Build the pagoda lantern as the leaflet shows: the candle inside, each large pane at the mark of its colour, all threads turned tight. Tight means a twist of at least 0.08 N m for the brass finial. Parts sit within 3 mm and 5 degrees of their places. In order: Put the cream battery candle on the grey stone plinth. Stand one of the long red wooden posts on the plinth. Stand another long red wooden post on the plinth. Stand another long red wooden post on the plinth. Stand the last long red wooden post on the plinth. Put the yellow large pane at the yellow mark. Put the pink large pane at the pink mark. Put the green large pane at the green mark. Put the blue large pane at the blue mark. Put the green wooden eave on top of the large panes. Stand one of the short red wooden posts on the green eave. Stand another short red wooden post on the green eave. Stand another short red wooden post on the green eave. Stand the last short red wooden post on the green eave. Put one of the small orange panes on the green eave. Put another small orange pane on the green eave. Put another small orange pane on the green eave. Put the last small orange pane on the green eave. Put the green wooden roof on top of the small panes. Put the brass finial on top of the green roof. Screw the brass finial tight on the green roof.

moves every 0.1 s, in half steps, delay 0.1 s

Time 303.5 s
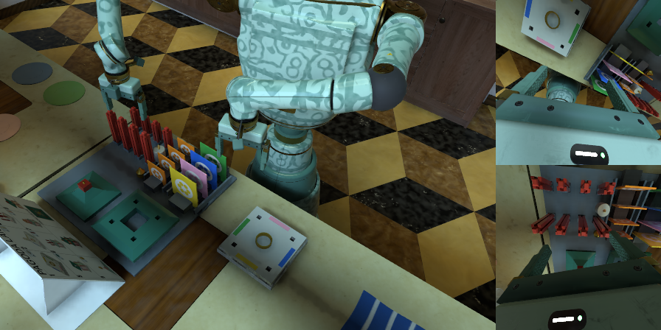C547 R419701486501600501593500463110e420593536 L505687427499600500407499536110e576615412

hold
B498503506
B492509521
L504498501 B485515537
B482517544
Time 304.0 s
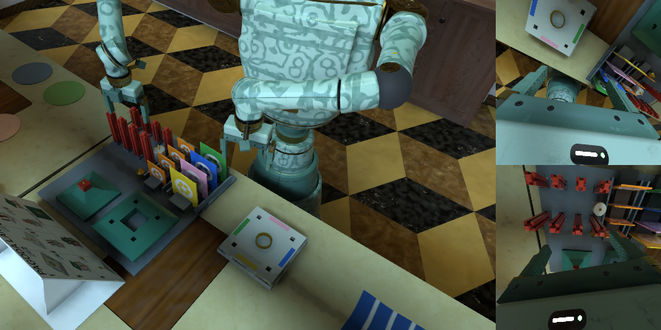C547 R424701480501600501595499469110e423594530 L514687426500600500405500531110e586615416

B484516539
R499500502 B491509522
hold
hold
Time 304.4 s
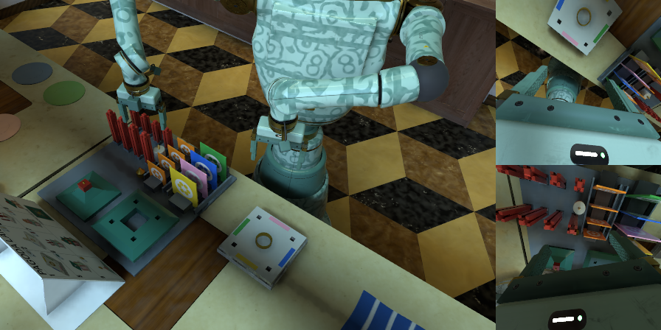C547 R434700474500600501597500475110e428594523 L528687426499600500403499524110e599615421

hold
hold
hold
hold
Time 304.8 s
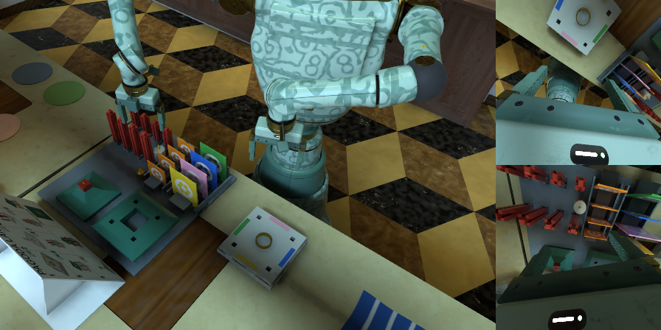C547 R434701474501600501597500476110e428594523 L528687426499600500403499524110e599615421

hold
hold
hold
L517498500
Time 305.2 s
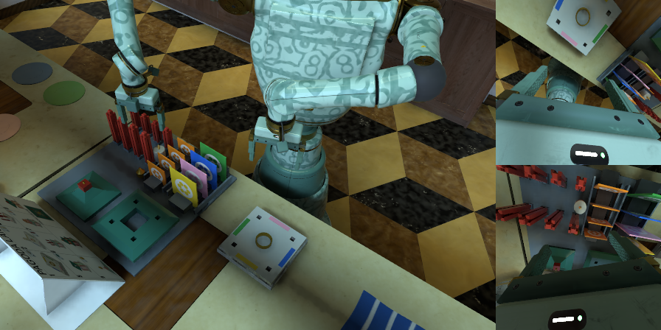C547 R433701474501600501597500475110e428594523 L527687426499600500403499524110e599615421

L536500498
L558500497
L576500496
L590498497
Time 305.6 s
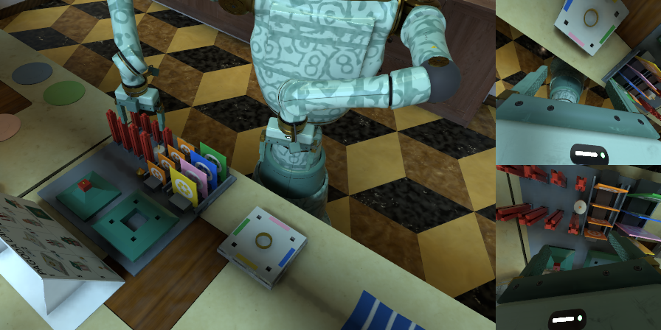C547 R433701474501600501597499475110e428594523 L536687425499600500403499524110e605614419

L598500495
L601500495
L601500495
L601498495
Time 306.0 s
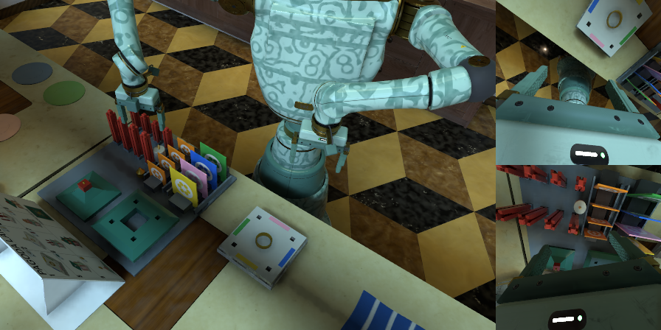C547 R433701474501600501597499475110e428594523 L556687424499600500403499524110e625612418

L604500494
L602500493
L602500493503500499500
L601500495
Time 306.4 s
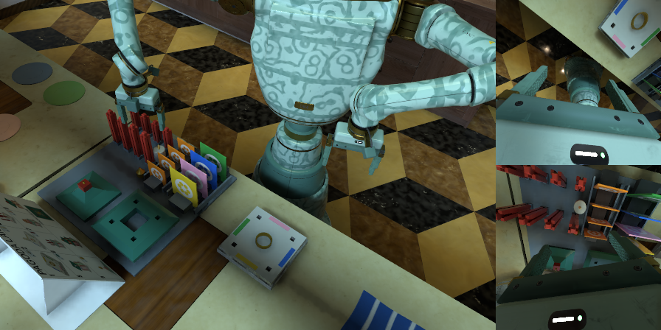C547 R433701474501600501597499475110e428594523 L581687422499600500403499524110e651610425

L600500496
L601500495
L599500494
L587500494
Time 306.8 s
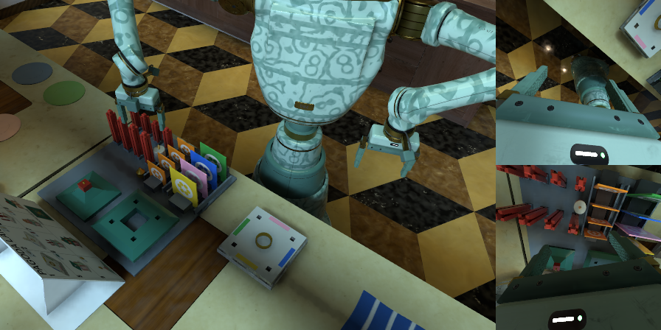C547 R433701474501600501597499475110e428594523 L599687420499600500403499524110e666610433

L571500496
L548500497
L531500497
L516500499
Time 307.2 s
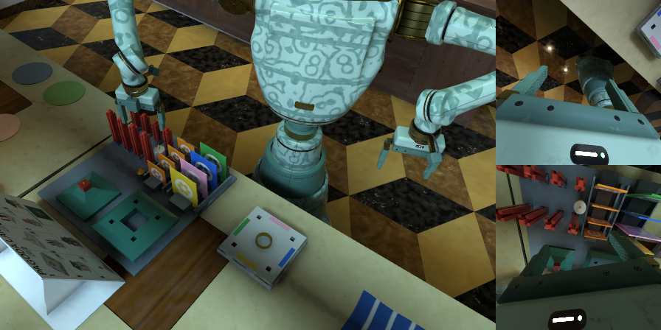C547 R434701474501600501597499475110e428594523 L612687420499600500403499524110e678612444

hold
hold
L500498500
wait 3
L503498499
hold
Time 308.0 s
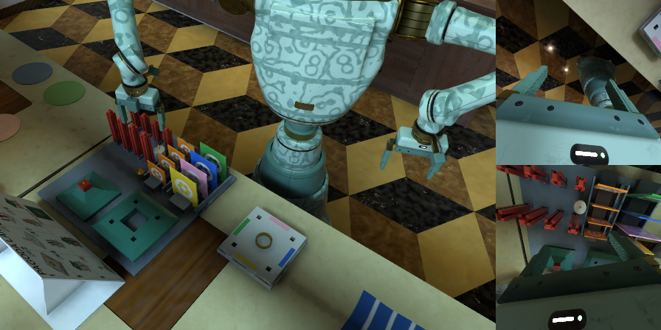C547 R433701474501600501597500475110e428594523 L614687419500600500403500524110e679612446

hold
hold
hold
R498498503500496500500
R495494507499490502500
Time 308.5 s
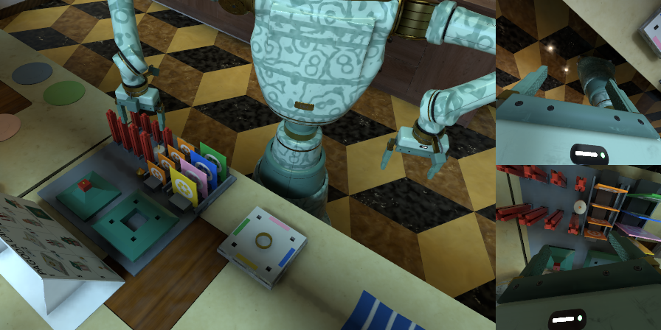C547 R433701474501600501597500476110e428594523 L614687419500600500403500524110e679612446

R490492510501482503500
R487490515501474503500e501500520
R485488519502468504500e499502529
R487486522502462504500e500502534
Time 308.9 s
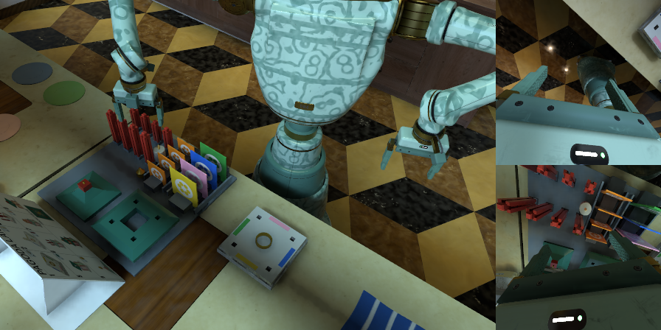C547 R431699477499600501600501494110e428593528 L614687419500600500403500524110e679612446

R486488527502454504500e502502536
R488490528503448502500e501506540
R491490528503442502500e502510543
R495492525503436502500e502514543
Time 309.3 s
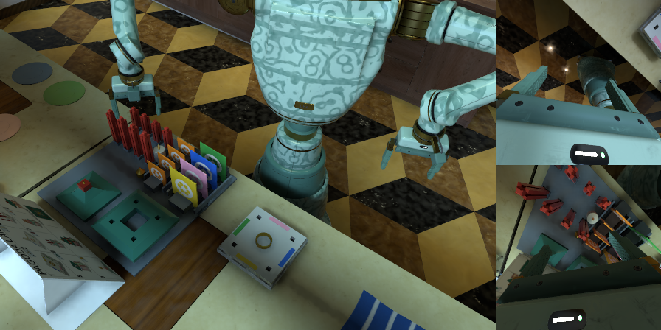C547 R429697481497600501596503526110e429594534 L614687419500600500403500524110e679612446

R498494523504432501500e502520543
R502496521503430499500e502526543
R507500517503426499500e501528540
R513504514503422499500e500534532
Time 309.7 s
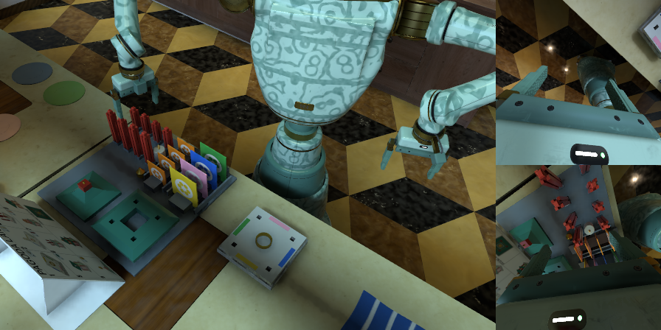C547 R429696486496600500571502570110e429597543 L614687419500600500403499524110e679612446

R516504509503422499500e500534524
R519504504501422498500e500534524
R520504499501422498500e500536522
R521504495500424500500e499536512
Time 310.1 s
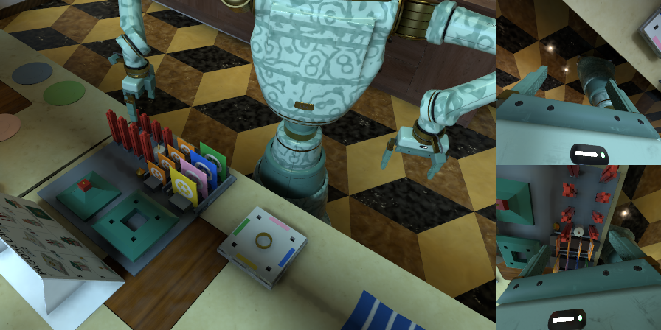C547 R432697487497600500521501598110e429604550 L614687419500600500403500524110e679612446

R520504492500426500500e498532506 L499500502
R520502489501430503500e497528501
R518500488501436503500e497526498
R515498489499444502500e499524502
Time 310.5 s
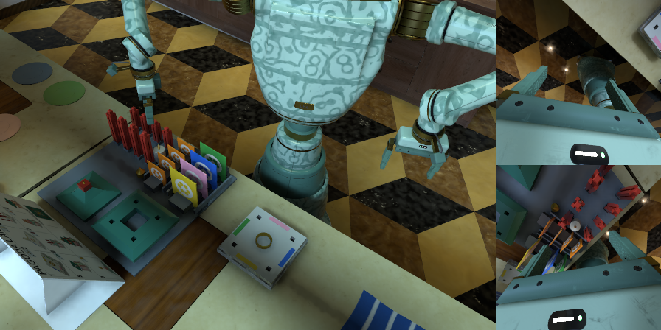C547 R437697485497600498467501594110e429611552 L614687419500600500403500524110e679612446

R512498489499452502500e498516499
R510498492501462503500e498514496
R507498493501470503500e498510496
R506498495499480502500e499508497
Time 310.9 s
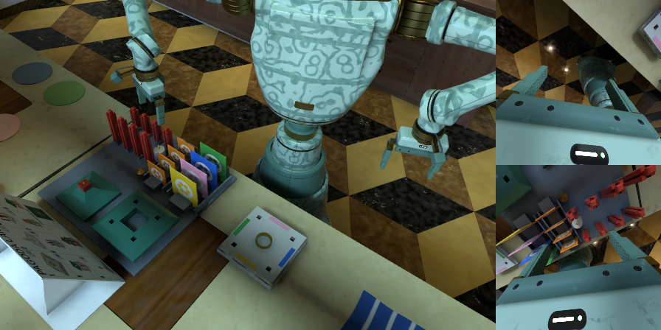C547 R439697483496600497438500578110e429615551 L614687419500600500403500524110e679612446

R504500498500490500500e499506497
hold
hold
hold
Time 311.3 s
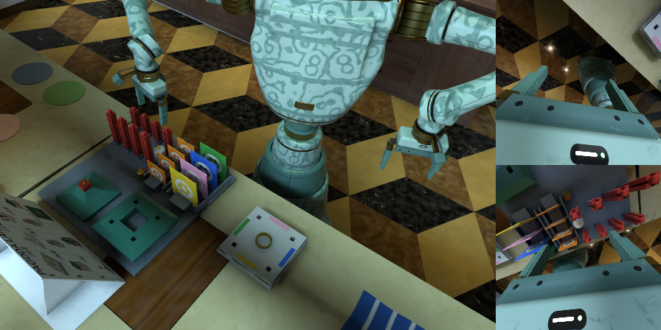C547 R439697482496600497433500574110e428616551 L614687419500600500403500524110e679612446

R500500500 L500502500
R500510500e499500497 L500510500e503524502
R499524502e498504492 L500524500e506546499
R500538500e497512486 L502540501e506558499
R500546500e497516483 L501548498e507560497
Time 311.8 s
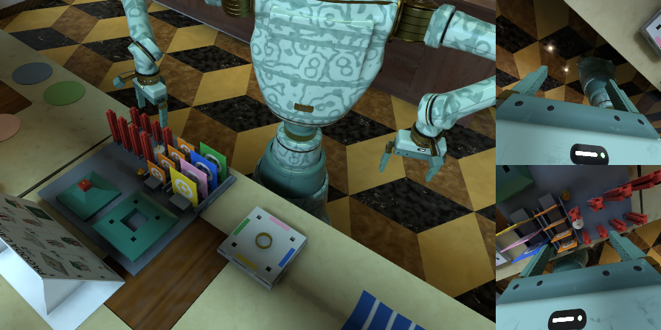C547 R439702482496600497433500574110e428617549 L614692419500600500403500524110e680620446

R498546499500498500500e499520484 L501548498e504558498
R500546500e499524487 L500544500e502558497
R500542500e501524488 L499542502e502556497
R500542500e501522488 L499542502e502556497
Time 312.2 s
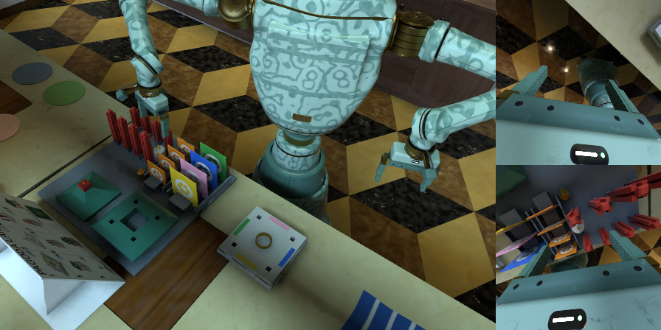C547 R439711482497600497432500574110e428621547 L614701419500600500403499524110e681629445

R500542500e500520486 L500542500e502556497
R500538500e500518486 L500540500e504552498
R500536500e500516486 L502538501e504550498
R500534500e501512484 L502534501e504548498
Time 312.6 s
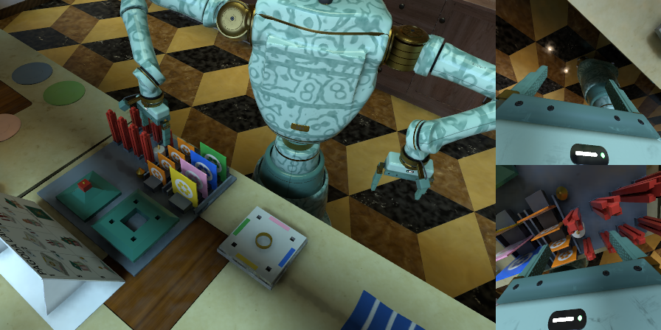C547 R439720482497600497432500574110e428625544 L614710419499600500403499524110e681641444

R502532501e503506482 L502532501e504550498
R500524500e506496480 L500524500e504548498
R500512500499500502500e507486483 Le503532499
Re503488492
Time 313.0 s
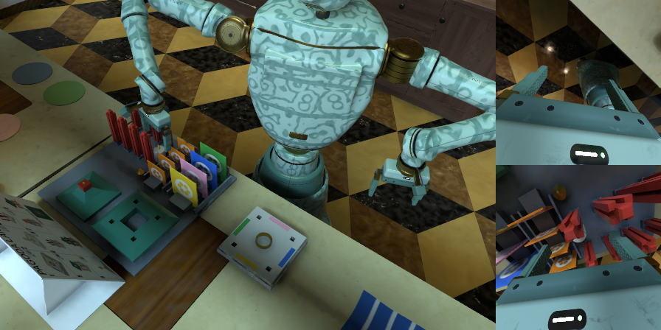C547 R439726482497600497432500574110e428627540 L614716419499600500403499524110e682651444

hold
hold
hold
R500500500500500500460
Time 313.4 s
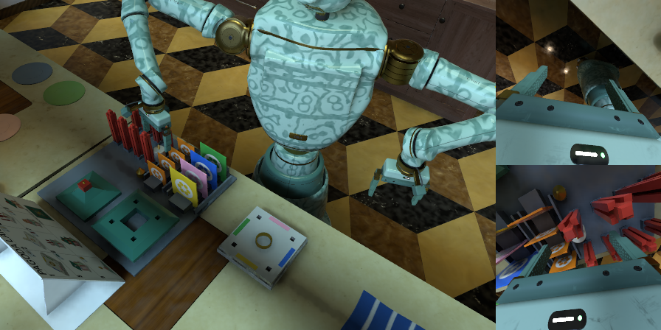C547 R439726482496600496433500574110e429625539 L614716419499600500403499524110e682652444

R502504501501500498460
R502508501501498498460
R501512498500498500478
R501512498500500500500
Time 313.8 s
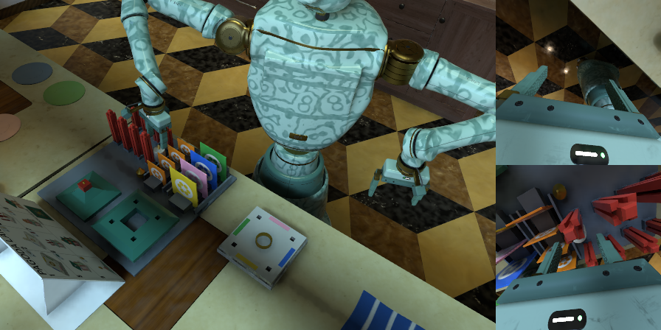C547 R440727482497600497432500573054e428626539 L614716419499600500403499524110e682652444

R502510501501500498500
R502510501
R501512498
R500512500
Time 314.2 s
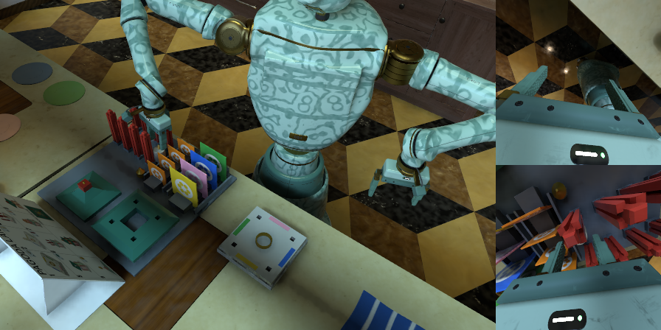C547 R440730482497600497432500573053e428628538 L614716419499600500403499524110e682652444

R500510500
R502510501
R500512500
R500512500
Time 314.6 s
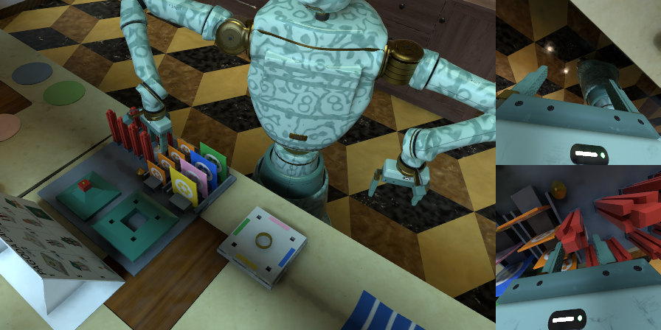C547 R440732482497600497432500573053e427630537 L614716419499600500403499524110e682652444

R500510500
R500510500
R500510500
R499512502
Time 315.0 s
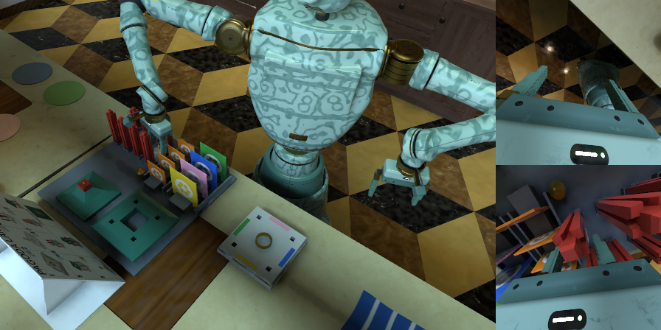C547 R440735482497600497432500573053e426632537 L614716419499600500403499524110e682652444

R501512503
R502510501
R500510500
R500510500
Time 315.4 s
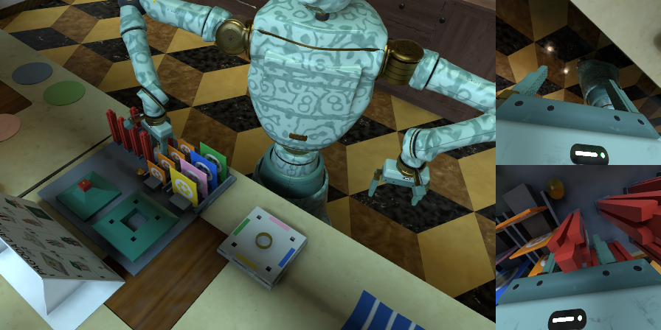C547 R440737482497600497432500573053e426634536 L614716419499600500403499524110e682652444

R500510500
R500510500
hold
R500502500
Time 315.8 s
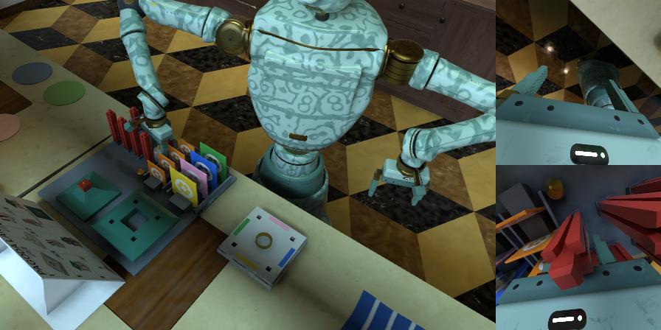C547 R440739482497600497432500573053e425636535 L614716419499600500403499524110e682652444

hold
hold
R502500501500500500460
R502500501500500500460
R500500500500500500460
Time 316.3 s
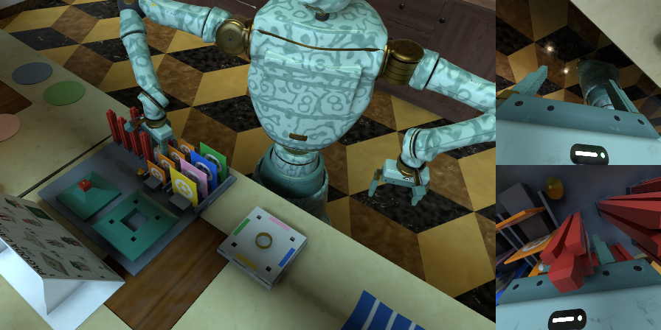C547 R440739482497600497432500573038e425636535 L614716419499600500403499524110e682652444

R499500502500500500490
R499500502500500500490
R500500500500500500490
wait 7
Re500508510
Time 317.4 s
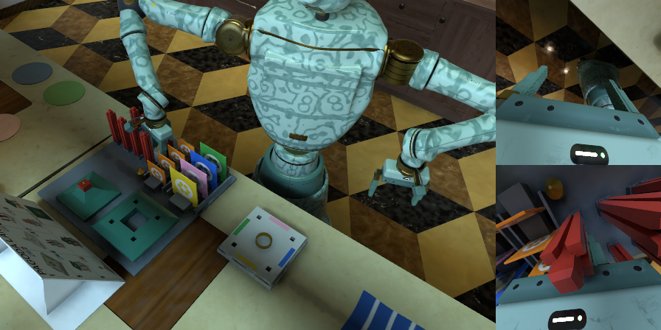C547 R440739482497600497432500573037e425636535 L614716419499600500403499524110e682652444

R499500502e502516518
Re502518518
R501500503e502516518
Re503518514
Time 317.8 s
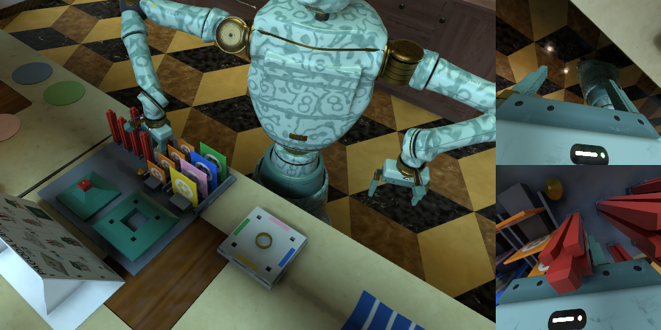C547 R440739482497600497432500573037e425639538 L614716419499600500403499524110e682653444

R502500501e501514516
Re502516511
Re502516511
Re503518514
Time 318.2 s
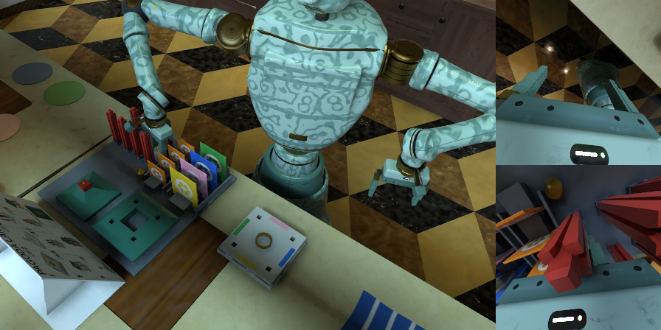C547 R440739482497600497432500573037e426642541 L614716419499600500403499524110e682652444

R500500500498500499500e504516512
R502500501e504516512
R502498501e504516515
R502482501
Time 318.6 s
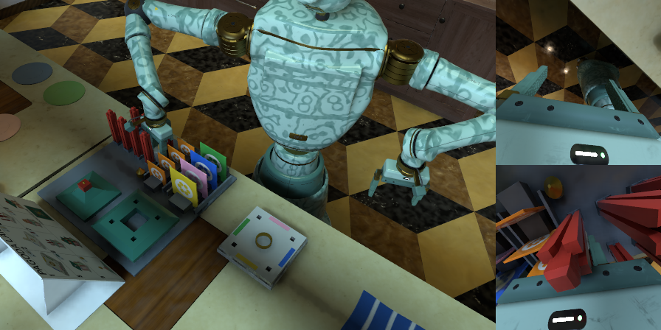C547 R440739482497600497431500573037e427647544 L614716419499600500403499524110e682652444

R501460503
R501434503
R500416500
R500404500e516488533
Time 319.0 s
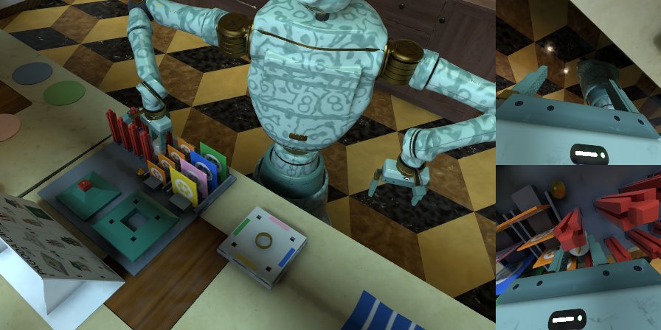C547 R440726482497600496431501573037e429644550 L614716419499600500403499524110e682652444

R500396500e516490530
R500390500e512490521
R502390501e509486511
R504390498e503486499
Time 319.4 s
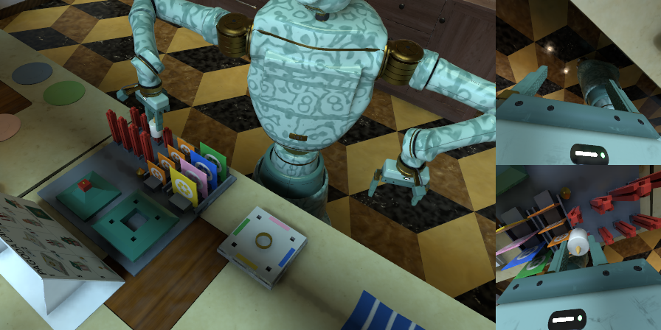C547 R440707482497600496431501573037e432643555 L614716419499600500403499524110e682653444

R507392493e495488489
R519396479e483490469
R536406466e472494439
R554430447e459512405
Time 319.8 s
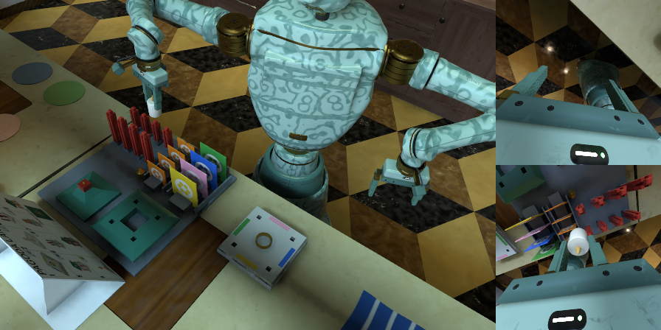C547 R443684479497600496431501573037e431640553 L614716419499600500403499524110e682652444

R568456433
R576482426
R580502424
R581518422e494538355
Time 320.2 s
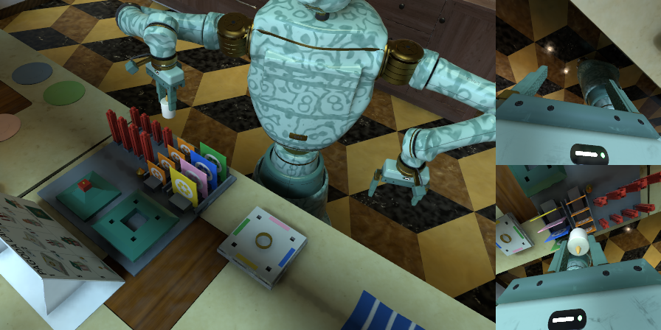C547 R457677465497600497431500573037e423645529 L614716419499600500403499524110e682652444

R578526423e506512375
R576532426498502499500e516502389
R576538429e525510393
R575544430e532526398
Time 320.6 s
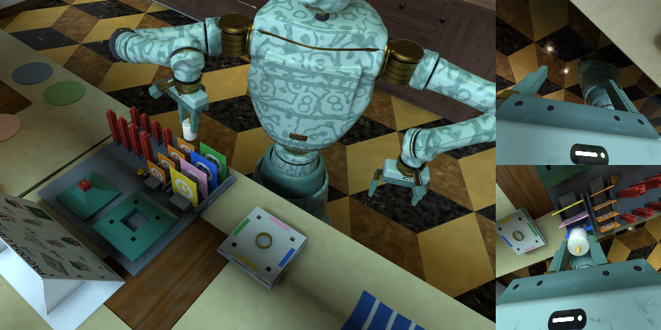C547 R473683449496600498432499573037e424650501 L614716419499600500403499524110e682652444

R572546431
R570550431
R570552431
R571556433
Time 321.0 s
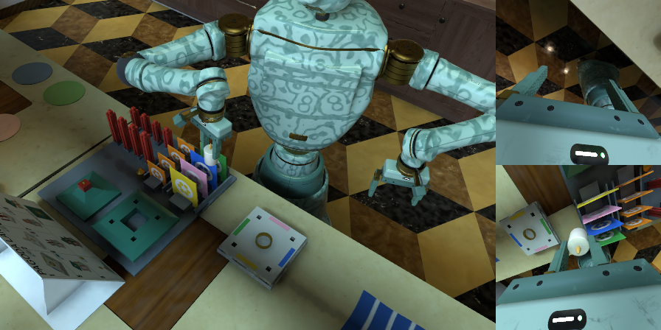C547 R488693435496600497432499573037e432656480 L614716419499600500403499524110e682652444

R570556434
R567558435e567556439
R567560435e571560447
R566562436e574558454
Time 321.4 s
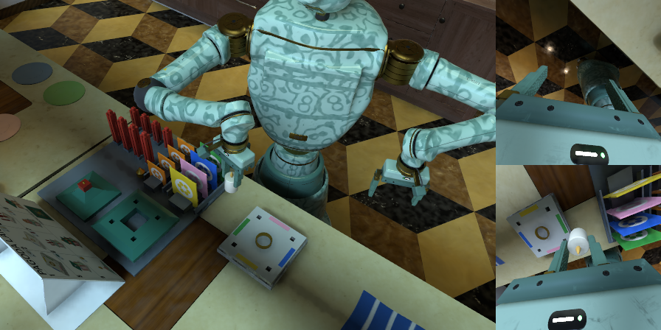C547 R505706419497600497432499573037e449668462 L614716419499600500403499524110e682652444

R563562437e576556460
R563564437
R561562440
R555556448497500501500
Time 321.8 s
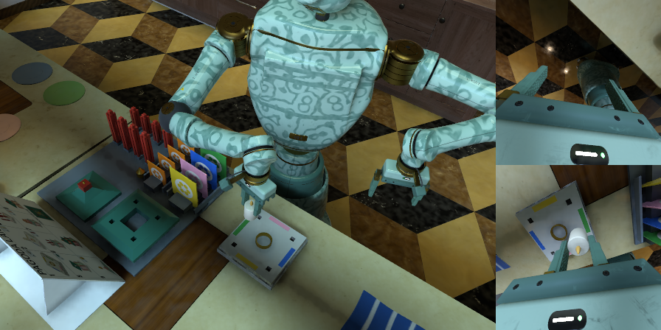C547 R518719406496600498432499573037e466679454 L614716419499600500403499524110e682652444

R544546458
R529532472
R517522483
hold
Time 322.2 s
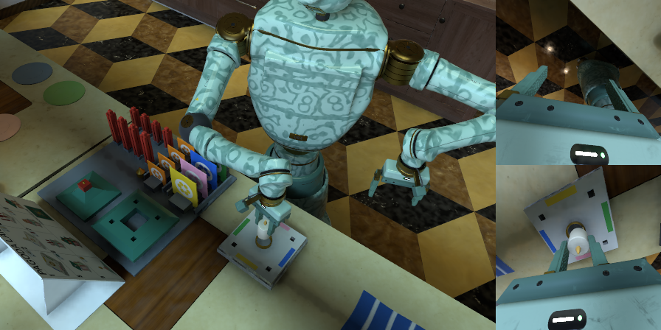C547 R525726400496600497432500573037e475682452 L614716419499600500403499524110e682652444

R501504498
hold
hold
hold
R498504499
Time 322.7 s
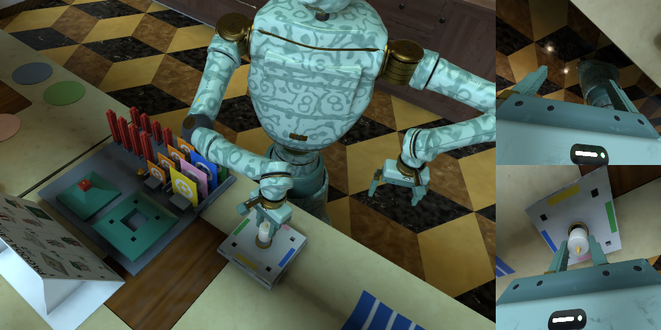C547 R526727399496600496432500573037e476683452 L614716419499600500403499524110e682652444

R498508499
R498510499
R498510499499500502500
R498510499
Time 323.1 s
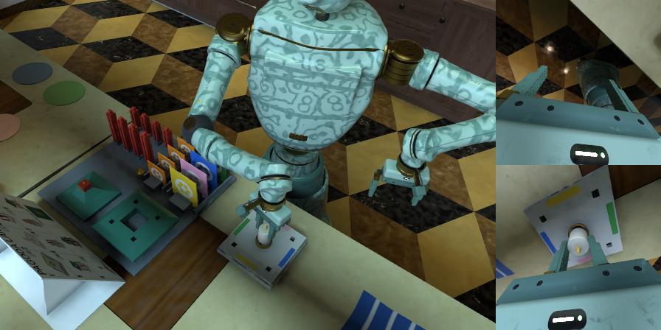C547 R525729398496600496432500573037e476684452 L614716419499600500403499524110e682652444

R499508502
R499508502
R500510500
R500510500
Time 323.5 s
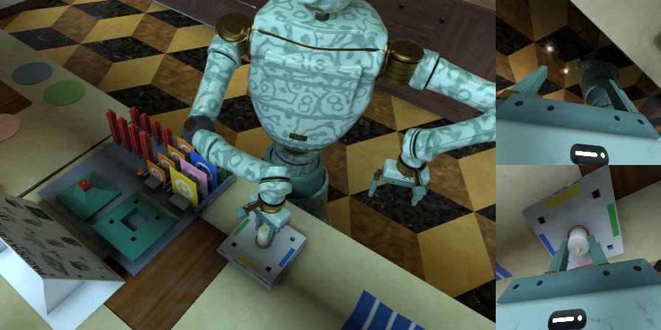C547 R525732398496600496432500573037e477686452 L614716419499600500403499524110e682652444

R499508502
R499504502
hold
R502500501
hold
